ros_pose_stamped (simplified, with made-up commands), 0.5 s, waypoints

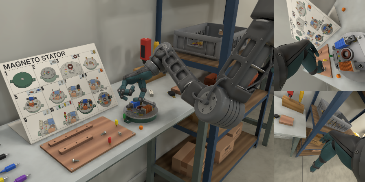R 384 -29 169, 0 0 -100, 100 1 0, 96, tips 15 -12 123, 21 106 124, 4 106 125, -13 107 122. L 352 567 88, -49 33 -80, -51 -86 -5, 9, tips 18 -29 106, 18 -64 108, 7 -43 74, -10 -40 66. Base. Camera -501 780 529, 88 -25 -41, -27 -96 1
right_pose: {position: {x: 0.3844, y: -0.0288, z: 0.1690}, orientation: {x: -0.704, y: -0.710, z: 0.001, w: 0.002}}
right_gripper: {position: 0.0960}
right_thumb: {thumb_x: 0.0150, thumb_y: -0.0120, thumb_z: 0.1231}
right_index: {index_x: 0.0211, index_y: 0.1057, index_z: 0.1242}
right_middle: {middle_x: 0.0040, middle_y: 0.1063, middle_z: 0.1253}
right_ring: {ring_x: -0.0125, ring_y: 0.1067, ring_z: 0.1216}
left_pose: {position: {x: 0.3519, y: 0.5675, z: 0.0878}, orientation: {x: -0.918, y: 0.244, z: 0.296, w: 0.103}}
left_gripper: {position: 0.0095}
left_thumb: {thumb_x: 0.0176, thumb_y: -0.0292, thumb_z: 0.1062}
left_index: {index_x: 0.0176, index_y: -0.0643, index_z: 0.1079}
left_middle: {middle_x: 0.0066, middle_y: -0.0430, middle_z: 0.0742}
left_ring: {ring_x: -0.0100, ring_y: -0.0403, ring_z: 0.0660}
base: {forward: 0.0000, left: 0.0000, turn_left: 0.000}

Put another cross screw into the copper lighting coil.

right_pose: {position: {x: 0.3842, y: -0.0290, z: 0.1690}, orientation: {x: -0.704, y: -0.710, z: 0.002, w: 0.001}}
left_pose: {position: {x: 0.2928, y: 0.6040, z: 0.0868}, orientation: {x: -0.992, y: 0.056, z: 0.109, w: 0.037}}
left_gripper: {position: 0.0096}
left_thumb: {thumb_x: 0.0175, thumb_y: -0.0292, thumb_z: 0.1062}
left_index: {index_x: 0.0176, index_y: -0.0642, index_z: 0.1078}
left_middle: {middle_x: 0.0066, middle_y: -0.0431, middle_z: 0.0740}
left_ring: {ring_x: -0.0100, ring_y: -0.0403, ring_z: 0.0661}
